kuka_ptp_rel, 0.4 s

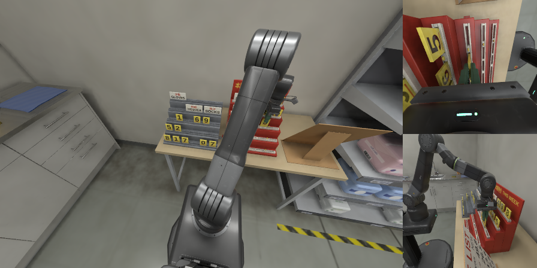R joints 20 42 71 0 68 70, 567 -253 185, -1 0 -100, -100 -1 1, 4. Torso joints 460. Base. Camera -89 13 702, 67 12 -73, 18 -98 0

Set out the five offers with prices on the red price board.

PTP_REL {A1 0.01, A2 0.57, A3 0.73, A4 0.01, A5 -1.31, A6 -0.01}
GRIP(0.0)
